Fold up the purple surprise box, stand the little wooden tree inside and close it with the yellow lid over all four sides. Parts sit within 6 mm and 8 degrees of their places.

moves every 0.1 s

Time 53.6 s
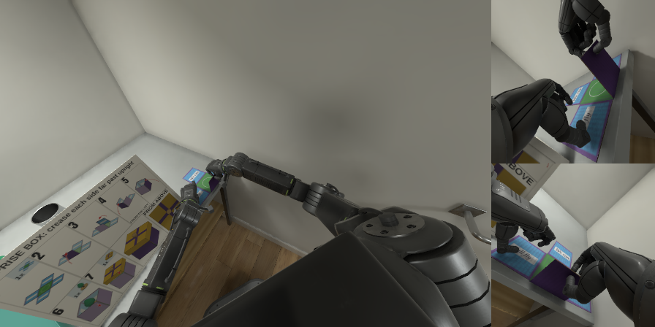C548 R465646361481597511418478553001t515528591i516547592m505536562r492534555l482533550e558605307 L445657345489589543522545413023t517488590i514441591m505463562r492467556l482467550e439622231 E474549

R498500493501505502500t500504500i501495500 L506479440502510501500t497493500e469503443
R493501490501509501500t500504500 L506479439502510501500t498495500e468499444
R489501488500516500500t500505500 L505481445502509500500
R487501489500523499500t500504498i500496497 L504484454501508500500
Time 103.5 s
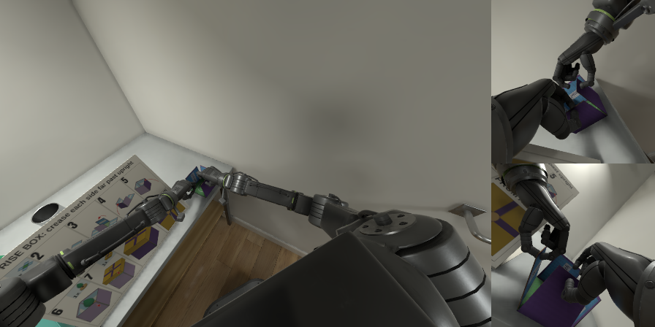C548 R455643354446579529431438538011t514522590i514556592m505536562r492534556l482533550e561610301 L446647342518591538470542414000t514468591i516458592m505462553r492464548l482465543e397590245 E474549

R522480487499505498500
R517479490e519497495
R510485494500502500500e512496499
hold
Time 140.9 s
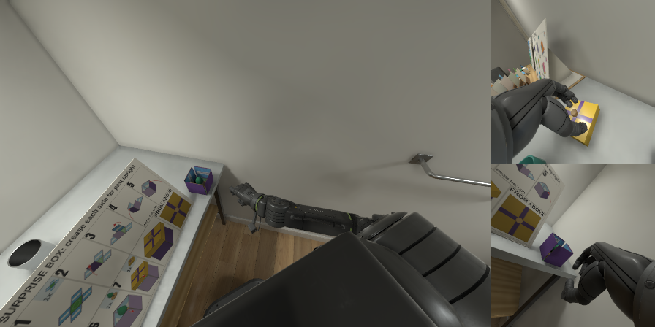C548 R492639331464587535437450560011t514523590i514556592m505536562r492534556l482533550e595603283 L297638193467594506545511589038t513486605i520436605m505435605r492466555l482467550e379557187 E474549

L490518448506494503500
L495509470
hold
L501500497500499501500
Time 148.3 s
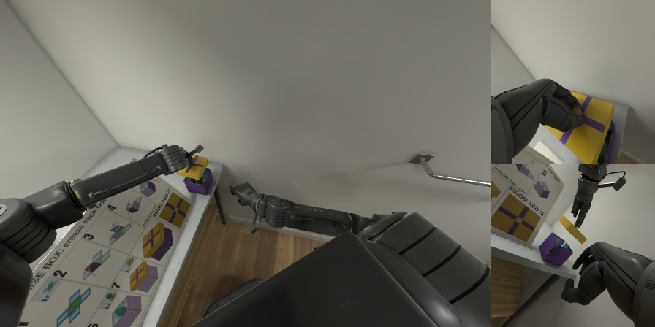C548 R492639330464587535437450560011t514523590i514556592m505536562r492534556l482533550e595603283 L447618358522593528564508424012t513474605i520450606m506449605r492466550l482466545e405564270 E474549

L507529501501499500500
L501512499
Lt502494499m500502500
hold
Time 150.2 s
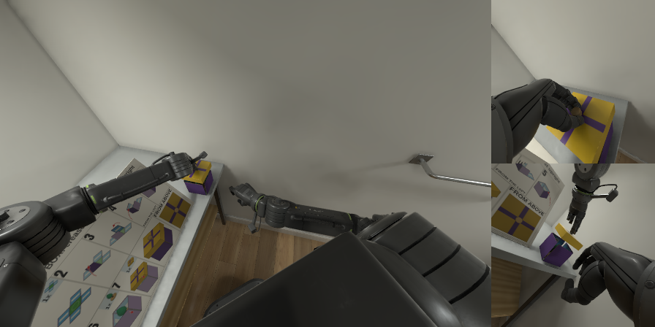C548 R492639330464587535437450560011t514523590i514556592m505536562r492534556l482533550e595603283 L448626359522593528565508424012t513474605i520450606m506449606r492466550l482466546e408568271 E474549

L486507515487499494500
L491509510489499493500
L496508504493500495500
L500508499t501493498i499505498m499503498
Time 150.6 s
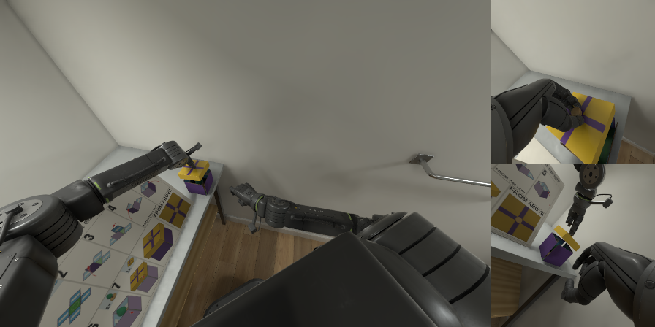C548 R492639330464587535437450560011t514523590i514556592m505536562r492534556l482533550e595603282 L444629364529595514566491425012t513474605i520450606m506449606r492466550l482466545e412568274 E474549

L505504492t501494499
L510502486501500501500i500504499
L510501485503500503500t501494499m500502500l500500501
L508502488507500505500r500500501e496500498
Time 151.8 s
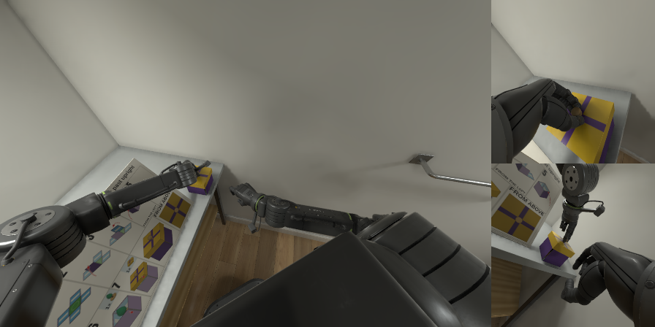C548 R492639330464587535437450560011t514523590i514556592m505536562r492534556l482533550e595603283 L448637360520594528566509425012t513475605i521451606m505449606r492466551l482466546e411574271 E474549

hold
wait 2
L500502499t501492498i499504499m500503499
L500503499r499499499l501500499
hold
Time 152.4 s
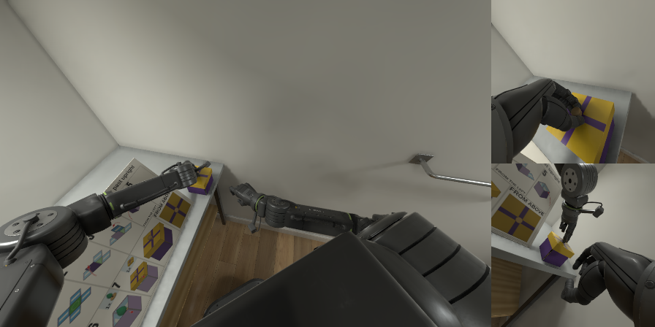C548 R491639331464587535437450560011t514523590i514556592m505536562r492534556l482533550e594603283 L447638360520594529565509425012t513475605i521451606m505449606r492466551l482466546e412575272 E474549

Lt501493498i499505498
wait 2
Lt500496499i499502499m500501499
Lt500499500i500500501m500500501
Lt500501500i500499500m500499500
Lt500502500i500498500m500498500
Lt500503500i500498499m500497500
Lt500504500i500497500m500496500
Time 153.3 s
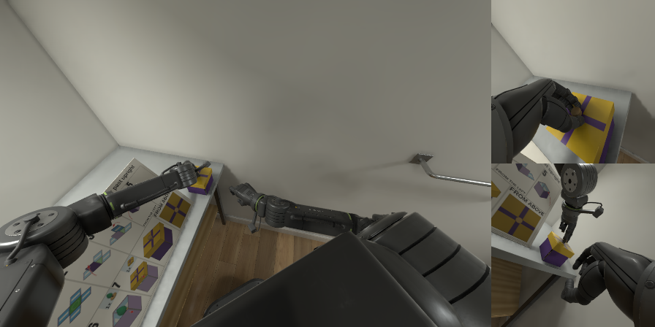C548 R491639331464586535437450560011t514523590i514556592m505536562r492534556l482533550e594603283 L447638360520594529565509425014t514475604i521449606m505448605r491465550l482466545e412575272 E474549

Lt499510500i500490499m500490500r500500502l500500501
Lt499514500i499489500m500486500l500501503
Lt498515500m500486500r500500503l500501503
Lt498514500m500495500l500501503
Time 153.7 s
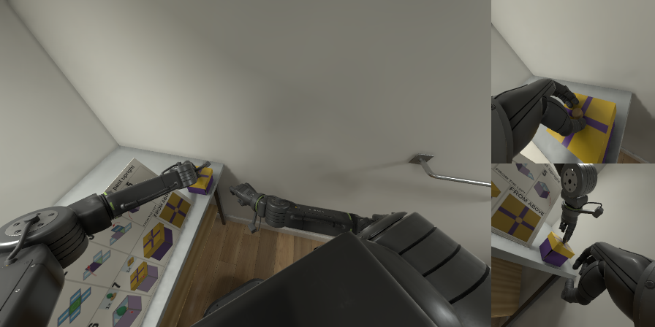C548 R491639331464587535437450560011t514523590i514556592m505536562r492534556l482533550e594603283 L447638360520594529566509425032t515482604i520438606m505435605r491465552l482467548e412575272 E474549

Lt497512500m500502500r500500502
hold
L501500498t497509501
L501496498r500501501
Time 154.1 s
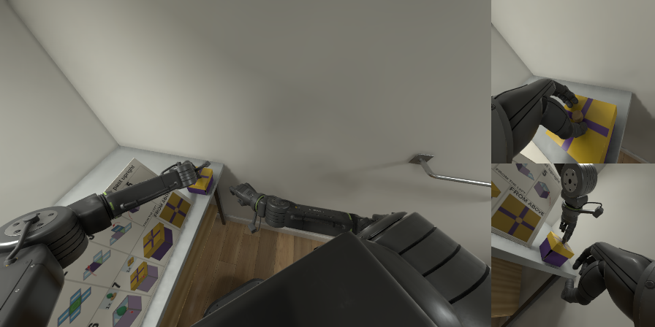C548 R492639331464587535437450560011t514523590i514556592m505536562r492534556l482533550e595603283 L447638360520594529566509425037t514487604i520437606m505437605r491465554l482467549e412575272 E474549

L500487498
L500476498500500501500
L500463496500500504500t500495501r500500501e493479503
L502455493500499508500t501491500e494472505
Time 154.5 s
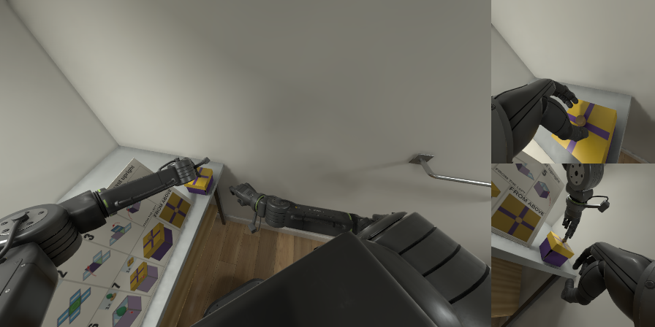C548 R492639330464587535437450560011t514523590i514556592m505536562r492534556l482533550e595603283 L448631359518594528565510425043t511493605i520437606m505437605r491466555l482467550e410571271 E474549

L503451491500499513500e498469508
L504452489499499517500e503470510
L505453487499499519500e507464512
L505453486499499520500e511450514
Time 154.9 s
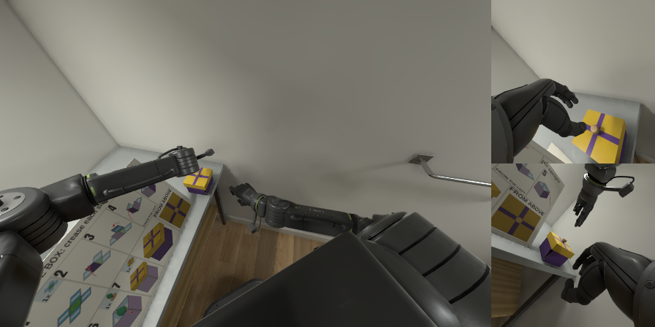C548 R492639330464587535437450560011t514523590i514556592m505536562r492534556l482533550e595603283 L448615356502596528564521426035t512485604i520437606m505437605r491466556l482467550e410561274 E474549

L505456487499499519500e520437516
L503461488499498518500e526433514
L501471491499498513500e526444510
L500483494499499508500
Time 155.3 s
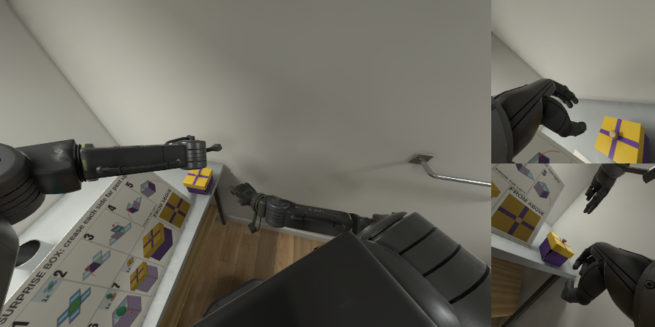C548 R491639330464586535438450560011t514523590i514556592m505536562r492534556l482533550e594603283 L449602353481594528559533427035t512485604i520437606m505437605r491466556l482467550e416540278 E474549

hold
hold
hold
hold
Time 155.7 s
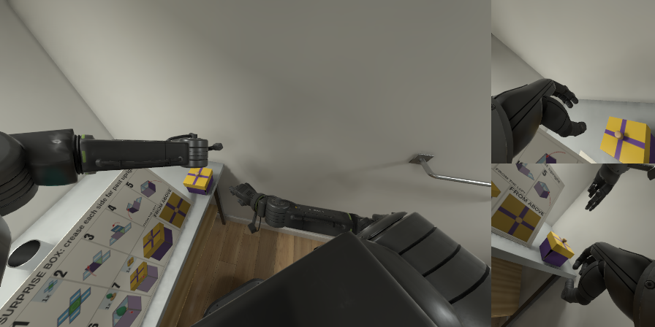C548 R491639330464587535437450560011t514523590i514556592m505536562r492534556l482533550e595603283 L449600352479594527558534426035t512485604i520437606m505437605r491466556l482467550e418536279 E474549

L499509500500500495500t500498500i500502500m500502501e499502500
L498519503500501490500t501497499i500503499m500501500r500500499e495508499
L497531506501501485500t501494499i500504499m500502499r500500498l501499498
L496538507501502481500t500499500i500501500m500501500r500501500l501500501
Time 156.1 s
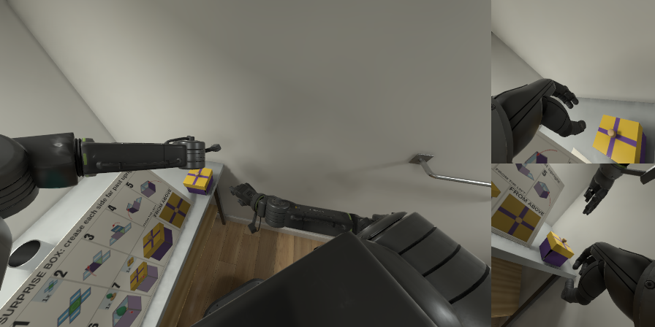C548 R491639331464586535437450560011t514523590i514556592m505536562r492534556l482533550e594603283 L449606354488595527561529426029t513482604i520440605m505439605r491466555l482467549e416539279 E474549

L495543508501502479500t500497500i500502500m500503500r500500499l501500500
L496545508501502479500t500502501i500499501m500500501r500500501l500500501e486534493
L496546508502502480500i500499500e490535494
L498547506502502483500m500499500l500500501
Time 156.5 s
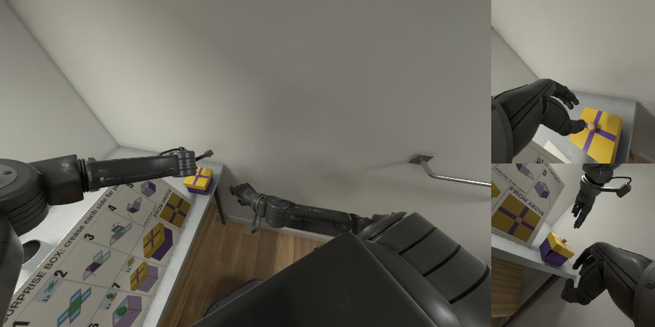C548 R492639330464587535437450560011t514523590i514556592m505536562r492534556l482533550e595603283 L449619357508596528564516425028t513481604i520440605m505440605r491466555l482467549e412550277 E474549

L498544504502502488500
L499539501501501493500
L499528500
L500516499
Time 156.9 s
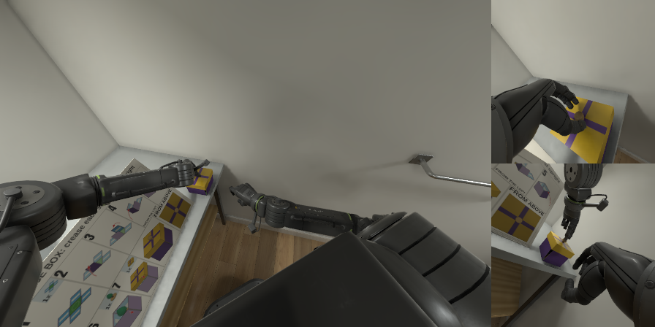C548 R492639330464587535437450560011t514523590i514556592m505536562r492534556l482533550e595603282 L449635358522593529564508424030t513482605i520440605m505439605r491466555l482467550e412561276 E474549

hold
L500502498
hold
hold
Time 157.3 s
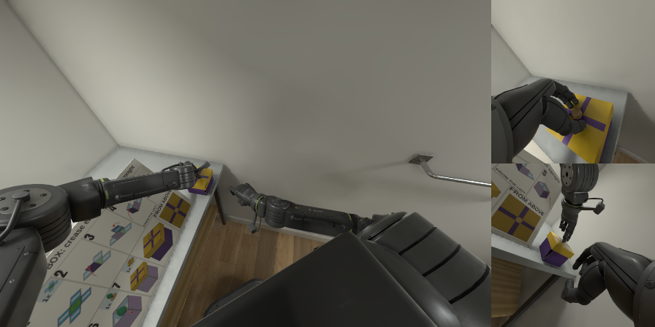C548 R492639330464587535437450560011t514523590i514556592m505536562r492534556l482533550e594603282 L449637358522593529564508424030t513482605i520440605m505439605r491466555l482467550e412563276 E474549

L499499499
hold
Lt500494500i500504500m500505500
hold
Lt500494500i500505500m500505500
Lt500495500i500505500m500505500
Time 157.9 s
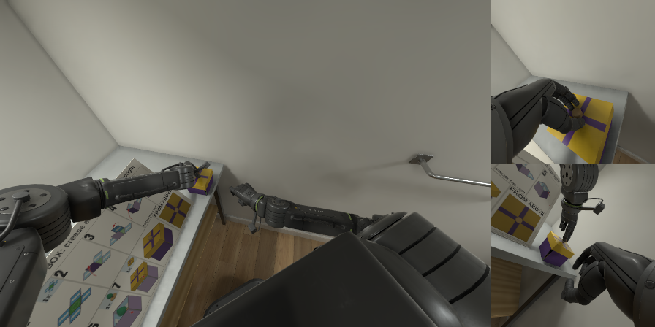C548 R492639330464587535437450560011t514523590i514556592m505536562r492534556l482533550e594603283 L448637358522593529564508424020t513477605i520443605m505444605r491466555l482467550e412563276 E474549

Lt500496500i500505500m500505500
Lt500495500i500505500m500505500
Lt500495500i500505500m500505500
Lt499500500i500503500m500500499
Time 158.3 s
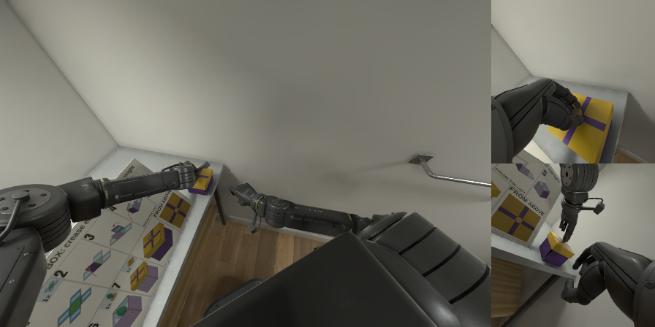C548 R492639330464587535437450560011t514523590i514556592m505536562r492534556l482533550e595603283 L448637358522593529564508424013t513474605i520449606m505449606r491466555l482467550e412562276 E474549

Lt500494498i500502499m500502499l500500499
Lt500492497m500503498r500500497l500500498
L499500499t501491497i499503499m500504499
L498500501l501500498
L497500502t500493498i499504499r500500498l501500498
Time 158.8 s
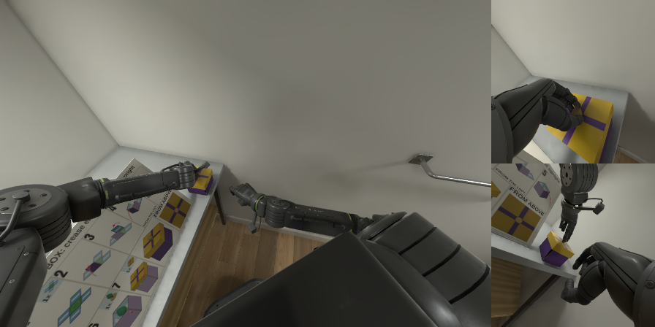C548 R492639331464587535437450560011t514523590i514556592m505536562r492534556l482533550e594603283 L448637359522593529564508424011t513473604i520449606m505448605r492466553l482467548e412563276 E474549

L497499503m500504499r500500498
hold
Lr500499498l500499499
hold
hold
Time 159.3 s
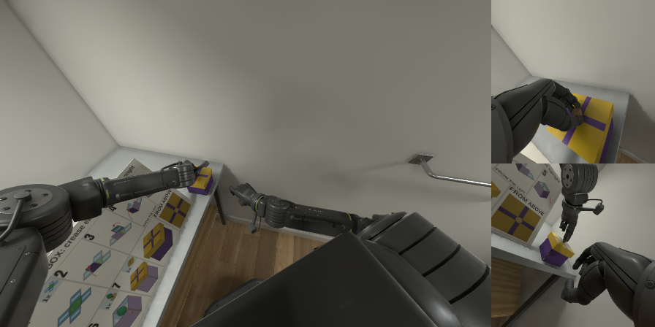C548 R492639330464587535437450560011t514523590i514556592m505536562r492534556l482533550e594603283 L448637360522593529564508424011t513473604i520449605m506449606r492465550l482466545e413563276 E474549

Ll500500499
Lt500497499i500502499m500502499
Lt500501500i500499500m500499500l500500501
Ll500500501
Lt500501500i500498500m500498500
Lt500502500i500498500m500497500
Lt500503500i500496500m500496500
Lt500509500i500491500m500491500r500500502l500500501
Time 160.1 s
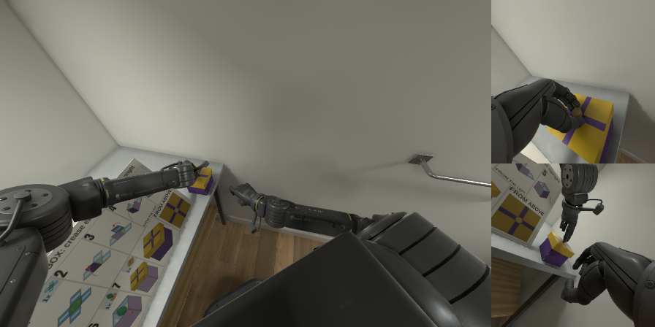C548 R492639330464587535437450560011t514523590i514556592m505536562r492534556l482533550e594603282 L448637360522593529564508424019t513477605i520445605m506444605r492465550l482466546e413563276 E474549

Lm500492500
Li500494500l500500501
Lr500500502l500500501
Ll500500501
Ll500500501
L500498499r500500502l501500501
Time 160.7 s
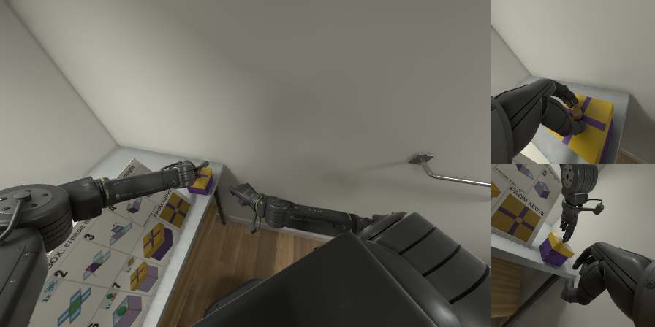C548 R492639330464587535437450560011t514523590i514556592m505536562r492534556l482533550e594603282 L448637360522593529564508424034t513484605i520438605m506437606r492465553l481466548e413563276 E474549

hold
L500497499
L499497499r500501501l500500501
L499493498
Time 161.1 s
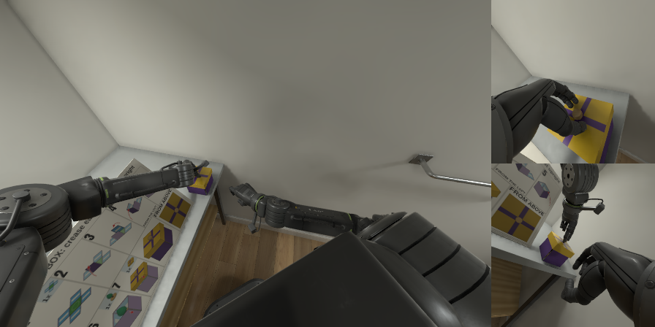C548 R492639330464587535437450560011t514523590i514556592m505536562r492534556l482533550e594603282 L448636360522593529564508424034t513484605i520438605m506437606r492466555l482466549e412562276 E474549

L499488498
L500480498501500500500l500501501
L500473497502501502500
L499468494505502505500
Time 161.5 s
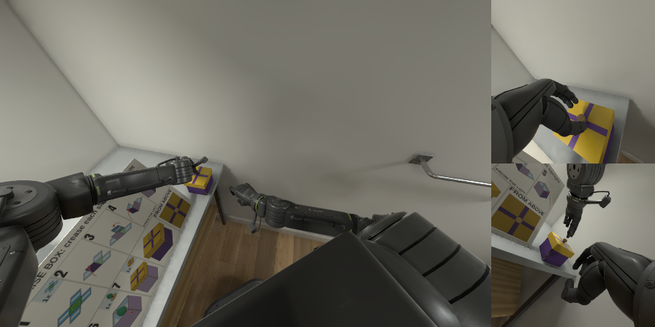C548 R492639330464587535437450560011t514523590i514556592m505536562r492534556l482533550e595603282 L448631359521593530564509424034t513484605i520438605m506437606r492466555l482467550e411559275 E474549

L498466490508503510500
L498469486511504514500e490484495
L498472484513505516500e492485496
L498475483514505518500e493487496
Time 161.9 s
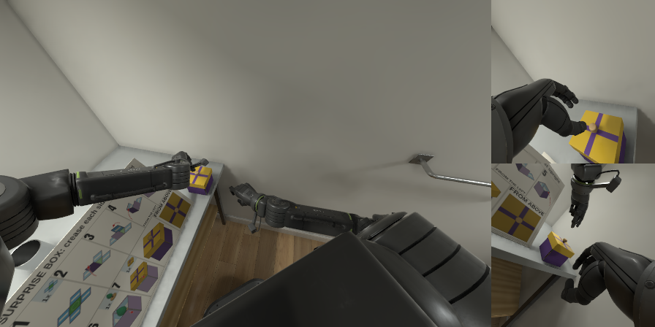C548 R492639331464587535437450560011t514523590i514556592m505536562r492534556l482533550e595603283 L446618356508591541557530423034t513484605i520438605m506437606r492466555l482467550e407553273 E474549

L498477483514505518500e496488497
L498479484513505517500
L498481486512504515500
L498488489509503511500
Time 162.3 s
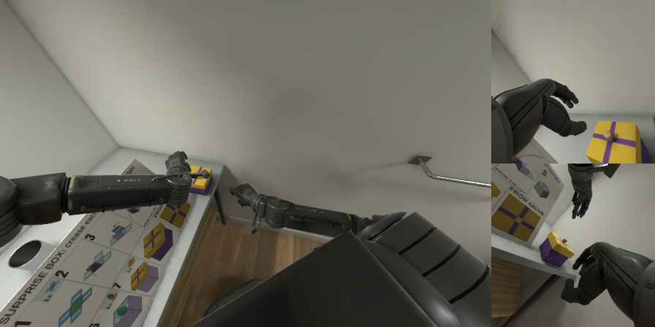C548 R492640331464586535437450560011t514523590i514556592m505536562r492534556l482533550e594603282 L445613351494584553546550426034t513484605i520437605m506437606r492466555l482467550e405550272 E474549

L499493494
hold
hold
hold
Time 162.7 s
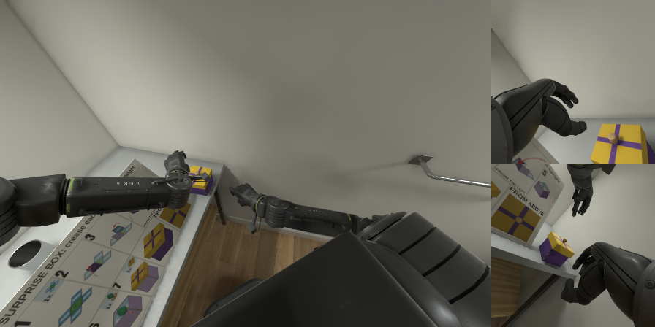C548 R492640331464587535437450560011t514523590i514556592m505536562r492534556l482533550e594603282 L445611350491582557542555428034t513484605i520437605m506437606r492466555l482467550e405550272 E474549

hold
hold
hold
hold
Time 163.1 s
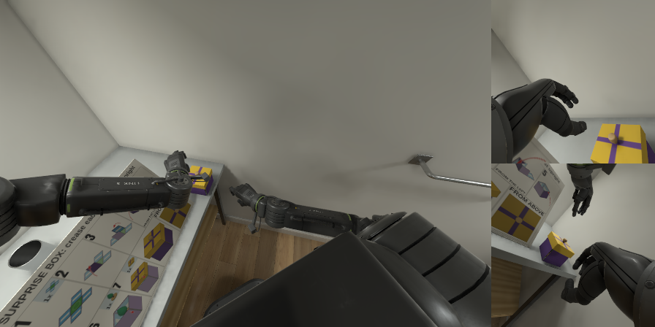C548 R492640331464587535437450560011t514523590i514556592m505536562r492534556l482533550e594603282 L445611350491582557542555428034t513484605i520438605m506437606r492466555l482467550e405550272 E474549

hold
hold
hold
hold
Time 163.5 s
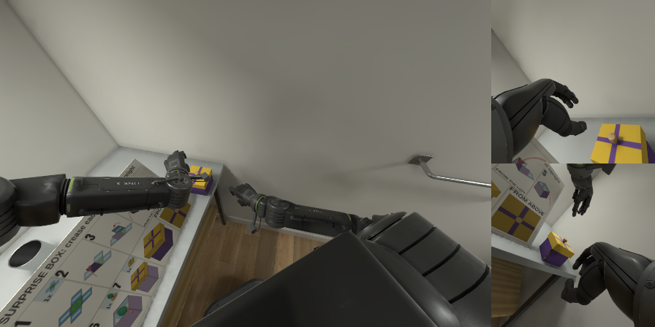C548 R492640331464587535437450560011t514523590i514556592m505536562r492534556l482533550e594603282 L445611350491582557542555428034t513484605i520438605m506437606r492466555l482467550e405550272 E474549

done
